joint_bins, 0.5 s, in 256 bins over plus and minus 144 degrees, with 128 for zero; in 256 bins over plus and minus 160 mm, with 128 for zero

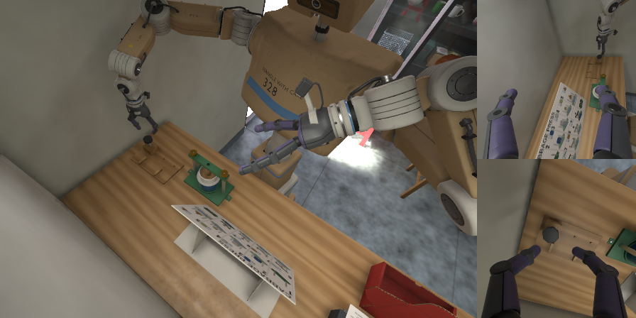R joints 100 45 -125 79 -65 12 6, 421 -421 168, -2 -1 -100, -48 88 0, 51, tips 0 -34 146, 0 34 146. L joints 105 44 -47 124 -83 6 -158, 406 127 560, 54 -61 -58, -83 -49 -26, 126, tips 0 75 146, 0 -74 147. Torso joints 670. Base. Camera 648 287 902, -46 -37 -81, -71 69 9

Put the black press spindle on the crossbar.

125 129 129 125 130 127 122 103 128 128 128 128 128 128 128 128 128 128 128 128 128 255 128 128 128 128 128 128 126 128 128 128
